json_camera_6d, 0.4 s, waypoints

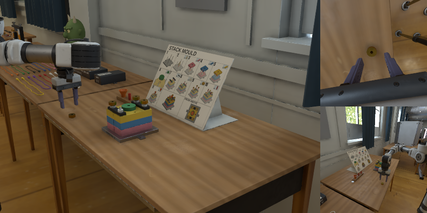R -387 -11 1556, 3 94 34, -80 23 -56, 51. Base. Camera 564, -2 -94 -33
{"arm": {"position": [-0.387, -0.011, 1.556], "rotation": [0.604, 0.255, -0.755, -0.797, 0.229, -0.559], "gripper": 0.051}, "base": [0.000, 0.000, 0.000]}

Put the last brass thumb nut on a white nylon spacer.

{"arm": {"position": [-0.385, -0.010, 1.558], "rotation": [0.602, 0.256, -0.756, -0.798, 0.224, -0.560], "gripper": 0.051}, "base": [0.004, 0.001, 0.000]}
